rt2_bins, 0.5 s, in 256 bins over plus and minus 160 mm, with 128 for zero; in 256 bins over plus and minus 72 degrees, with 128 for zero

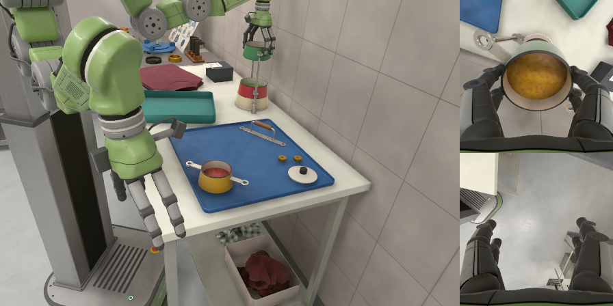R 426 -456 229, 14 1 -99, 74 -66 10, 126, tips 18 -74 147, 18 74 147, -18 74 147, -18 -74 147. L 476 552 255, 0 0 -100, -81 59 0, 101, tips 19 60 148, 18 -57 148, -18 -57 148, -18 59 148. Base. Camera 615 -825 602, -14 83 -53, 98 20 6

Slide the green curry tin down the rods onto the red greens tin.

0 128 128 128 128 128 128 0 128 128 128 128 128 128 128 128 128 128 128 128 128 128 87 128 128 128 82 128 128 128 128 128 128 128 128 128 128 128 128 128 128 128
